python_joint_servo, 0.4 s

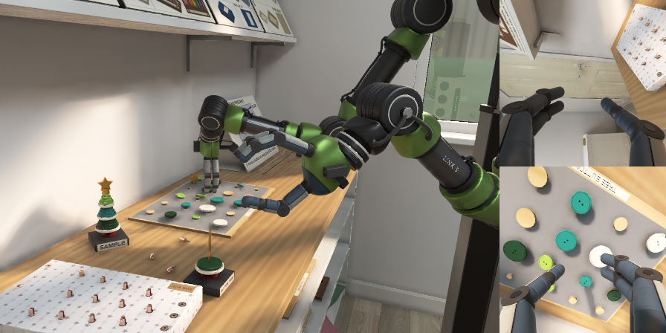R joints 0 23 82 -39 -93 -110, 621 -286 879, 0 0 -100, -24 97 0, 52, tips 0 -35 145, 12 34 147, -12 34 147. L joints 15 -16 144 0 -85 0, 507 337 1092, 96 26 -13, -13 -3 -99, 53, tips 0 35 145, 12 -35 146, -12 -35 146. Torso joints 641. Base. Camera 512 907 1265, -1 -96 -26, -100 0 4
right.servo_j([-0.006, 0.402, 1.428, -0.675, -1.622, -1.913])
right.gripper.move(0.052)
right.move_thumb(0.000, -0.035, 0.145)
right.move_index(0.012, 0.034, 0.147)
right.move_middle(-0.012, 0.034, 0.147)
left.servo_j([0.269, -0.275, 2.508, 0.003, -1.489, -0.005])
left.gripper.move(0.053)
left.move_thumb(0.000, 0.035, 0.145)
left.move_index(0.012, -0.035, 0.146)
left.move_middle(-0.012, -0.035, 0.146)
torso.move(0.641)
base.move(0.000, 0.000, 0.000)

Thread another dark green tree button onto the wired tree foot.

right.servo_j([0.164, 0.520, 1.179, -0.699, -1.639, -1.687])
right.gripper.move(0.050)
right.move_thumb(0.000, -0.034, 0.145)
right.move_index(0.012, 0.033, 0.147)
left.move_thumb(0.000, 0.036, 0.145)
left.move_index(0.012, -0.034, 0.146)
left.move_middle(-0.012, -0.034, 0.146)
